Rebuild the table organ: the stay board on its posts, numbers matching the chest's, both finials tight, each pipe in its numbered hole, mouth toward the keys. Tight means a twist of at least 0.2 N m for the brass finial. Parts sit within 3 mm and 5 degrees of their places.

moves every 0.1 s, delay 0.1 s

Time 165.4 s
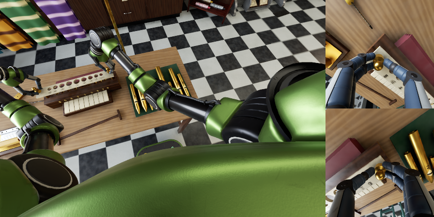C568 R418650372500600499597499475015t500482644i512514646m488515646e495619311 L324650339500600499557501582016t500516644i512482646m488485646e382617275 E484568

R501498499501503500500t500510497i500492497m500491497
R501498499t500507498i500494498m500493498
hold
hold
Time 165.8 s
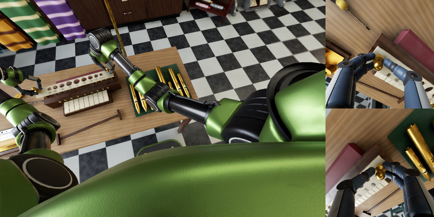C568 R418650372500600500594500467016t500482645i512515646m488516646e495620310 L324650339500600500564500577016t500516644i512482646m488484646e381615276 E484568

L501499499
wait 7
R501498499500499500500t500505498i500495498m500495498 L501498500500499500500t500493498i500508498m500506498
R501498499500494500500t500502500i500499500m500498500 L501498500500494500500t500498499i500502499m500502499
R501498499500475500500t500499500i500501500m500501500 L500498501500475500500t500501500i500499500m500499500
R501499499500454500500t500498500i500502500m500502500 L500498501500454501500t500502500i500498500m500498500
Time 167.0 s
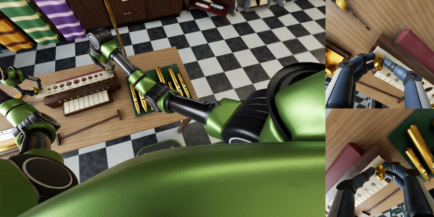C568 R418650372500600500595500468017t500482645i512515647m488516647e495620310 L324650339500600500563500578017t500516644i512482646m488484646e381616276 E484568

R501499499500438500500t500497500i500502500m500503500 L500498500500438501500i500498500
R501499499500432501500 L501499500500432500500
R501498498499430501500 L501499499501430500500
R502498498499433501500t500503501i500498500m500497500 L501498499501433501500t500498501i500504500m500503500
